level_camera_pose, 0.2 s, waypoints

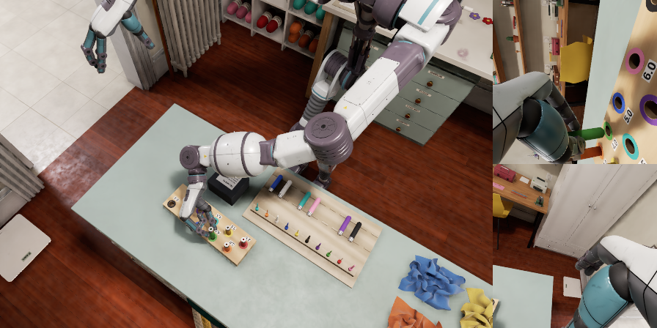R -312 656 691, 1 100 0, -83 1 -56, 119, tips 21 -13 152, 30 130 154, 6 130 155. L -114 1141 377, 58 60 -55, 66 4 75, 2, tips 22 -41 153, 24 -73 155, 9 -55 83. Base. Camera 1242, 1 87 49, 100 -1 0
R422664423501600500417501444119t500500500i500500500m500500500 L471785344558560445566504575002t500500500i500500500m500500500 B500500500

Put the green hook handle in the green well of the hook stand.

L471787344558560445567504575000t500496499i500504499
